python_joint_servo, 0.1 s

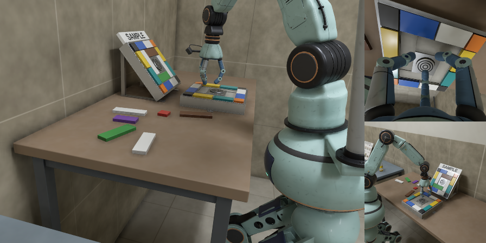R joints 45 17 111 10 45 55, 300 -311 93, 0 0 -100, -27 -96 0, 47, tips 0 -31 146, 27 16 146, -27 16 147. Torso joints 214. Base. Camera 133 805 328, 22 -91 -36, -96 -26 6
arm.servo_j([0.780, 0.296, 1.937, 0.169, 0.791, 0.952])
arm.gripper.move(0.047)
arm.move_thumb(0.000, -0.031, 0.146)
arm.move_index(0.027, 0.016, 0.146)
arm.move_middle(-0.027, 0.016, 0.147)
torso.move(0.214)
base.move(0.000, 0.000, 0.000)

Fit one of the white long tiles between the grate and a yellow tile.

arm.servo_j([0.655, 0.222, 2.036, 0.158, 0.756, 0.886])
arm.gripper.move(0.046)
arm.move_index(0.027, 0.015, 0.146)
